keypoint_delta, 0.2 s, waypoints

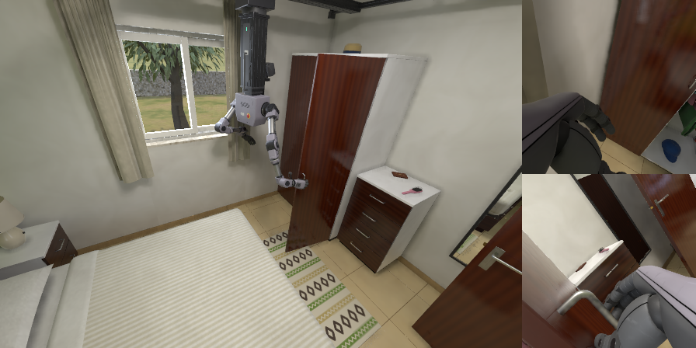R 423 917 1486, 45 29 84, 88 0 -47, 26, tips 15 29 123, 23 70 125, 5 69 125, -13 69 122, -33 70 110. L -45 865 2171, 60 71 -35, -33 -18 -93, 49, tips 15 -15 124, 23 -80 126, 5 -79 125, -14 -80 122, -35 -80 109. Base. Camera 1979, 2 50 86, 100 -5 0

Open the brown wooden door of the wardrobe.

R494498494489500506511500494t501490501i500502500m500504500r499504499l499504499 L499500500t500500500i500500499m500500500r500501500l500500500 B500500500
